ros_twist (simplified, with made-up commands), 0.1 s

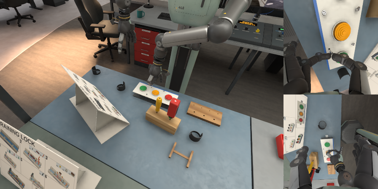R 444 -276 317, 0 1 -100, -100 -1 0, 126, tips 0 -73 145, 23 71 147, 0 71 147, -23 71 147. L 443 -91 73, 24 -7 -97, 95 -20 25, 1, tips 0 12 129, 23 -90 138, 0 -7 131, -23 -91 139. Base. Camera 1144 155 759, -62 -28 -73, -44 90 2

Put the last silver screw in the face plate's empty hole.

right_twist: {linear: {x: 0.000, y: 0.000, z: 0.000}, angular: {x: 0.00, y: 0.00, z: 0.00}}
right_gripper: {position: 0.126}
right_thumb: {thumb_x: 0.000, thumb_y: 0.000, thumb_z: 0.000}
right_index: {index_x: 0.000, index_y: 0.000, index_z: 0.000}
right_middle: {middle_x: 0.000, middle_y: 0.000, middle_z: 0.000}
right_ring: {ring_x: 0.000, ring_y: 0.000, ring_z: 0.000}
left_twist: {linear: {x: 0.005, y: 0.000, z: -0.020}, angular: {x: 0.00, y: 0.00, z: 0.00}}
left_gripper: {position: 0.000}
left_thumb: {thumb_x: 0.000, thumb_y: 0.000, thumb_z: 0.000}
left_index: {index_x: 0.000, index_y: 0.000, index_z: 0.000}
left_middle: {middle_x: 0.000, middle_y: 0.000, middle_z: 0.000}
left_ring: {ring_x: 0.000, ring_y: 0.000, ring_z: 0.000}
cmd_vel: {linear: {x: 0.000, y: 0.000}, angular: {z: 0.00}}
